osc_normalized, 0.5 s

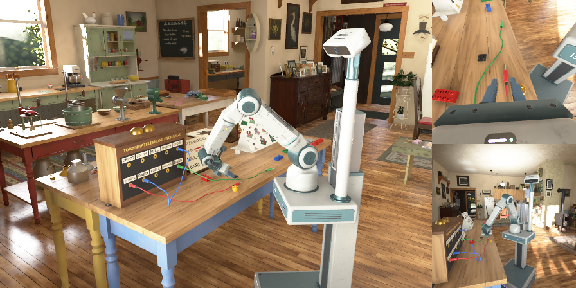R 396 -169 75, -54 -54 -65, -71 71 0, 28. Base. Camera 516 1579 746, -3 -96 -27, -100 3 -1

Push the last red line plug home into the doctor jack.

[-0.045, -0.037, -0.163, -0.003, 0.005, -0.030, 0.48, 0.000, 0.000, 0.000]
